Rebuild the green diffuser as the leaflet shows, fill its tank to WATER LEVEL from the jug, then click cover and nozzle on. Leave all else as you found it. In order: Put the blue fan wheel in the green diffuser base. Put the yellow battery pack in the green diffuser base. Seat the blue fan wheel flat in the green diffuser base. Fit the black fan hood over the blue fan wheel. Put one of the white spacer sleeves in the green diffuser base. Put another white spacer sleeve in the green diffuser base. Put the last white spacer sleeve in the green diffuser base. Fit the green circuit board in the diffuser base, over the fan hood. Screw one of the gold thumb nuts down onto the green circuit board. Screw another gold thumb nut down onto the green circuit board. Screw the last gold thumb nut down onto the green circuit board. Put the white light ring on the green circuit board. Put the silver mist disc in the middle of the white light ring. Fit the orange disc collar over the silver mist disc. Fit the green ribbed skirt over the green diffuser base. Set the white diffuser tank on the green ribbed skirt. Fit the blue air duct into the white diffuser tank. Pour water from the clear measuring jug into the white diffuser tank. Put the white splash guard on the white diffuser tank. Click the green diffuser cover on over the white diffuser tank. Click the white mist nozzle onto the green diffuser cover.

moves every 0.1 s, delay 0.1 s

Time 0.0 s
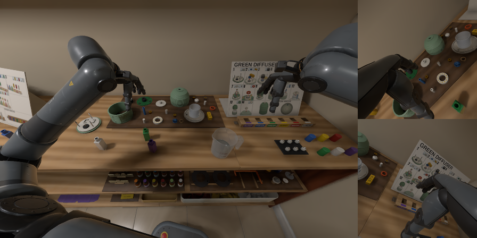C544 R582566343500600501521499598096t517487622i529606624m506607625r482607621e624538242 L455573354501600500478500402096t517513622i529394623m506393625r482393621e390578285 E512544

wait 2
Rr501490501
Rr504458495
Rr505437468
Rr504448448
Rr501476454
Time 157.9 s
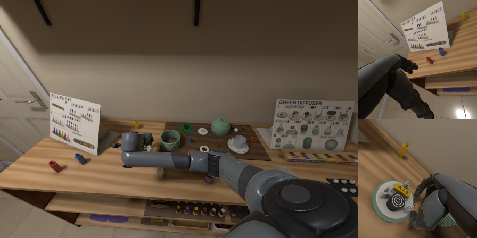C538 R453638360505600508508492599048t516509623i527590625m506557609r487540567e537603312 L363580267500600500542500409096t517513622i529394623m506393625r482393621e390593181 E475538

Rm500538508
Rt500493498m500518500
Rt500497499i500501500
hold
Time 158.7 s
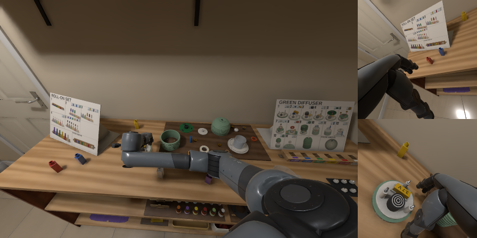C538 R453637360505600508508492599096t517488622i529606624m506606625r487540567e538603312 L363580267500600500542500409096t517513622i529394623m506393625r482393621e390592181 E475538

R520472518t500517501i499489501m500488500
R529474525499500501500t500512500i499488500m500488500
R536480531498500501500t500510500i499489500m500488500e527490509
R538487534498500501500t500512500i499488500m500488500e529490508
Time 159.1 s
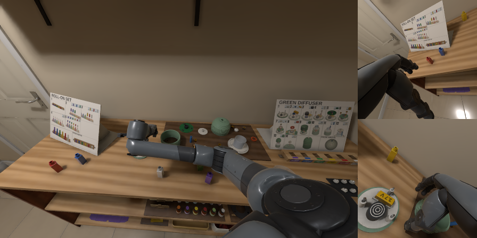C538 R461627367504600507508492599073t517505624i528594625m506595625r487540567e543600315 L363580267500600500542500409096t517513622i529394623m506393625r482393621e390593181 E475538

R539493535498500501500t500511500i499488500m500488500e528492505
R539496535t500506500i499489500m500488500e527493502
R540498535499500501500t500503500i500495500m500495500e525492501
R540500535499500501500t500502500i500495500m500495500e523492500
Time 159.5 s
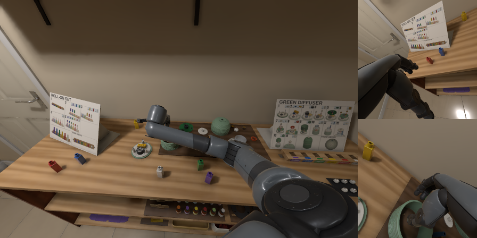C538 R478623383503600504508495600047t517516624i526579625m506580625r487540567e556596317 L363580267500600500542500409096t517513622i529394623m506393625r482393621e389592181 E475538

R540501535499500501500t500502500m500496500e520492500
R540502534499501501500t500501500i500498500m500498500e518492500
R540504535499501501500t500506499i500496499m500496499r500500498e515491501
R539507534499500501500t500501500i500499500m500499500r500500501
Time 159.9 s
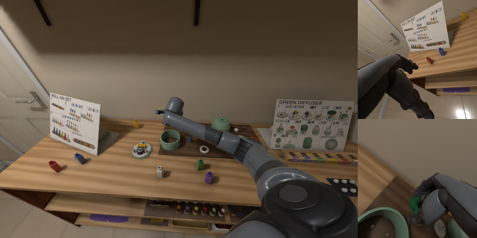C538 R498624400502600502509498600040t517518624i526575625m506575625r487540567e566592317 L363580267500600500542500409096t517513622i529394623m506393625r482393621e389592181 E475538

R537513532499500501500r500500501
R533519528r500500501
R522523519
R511523510500500500500
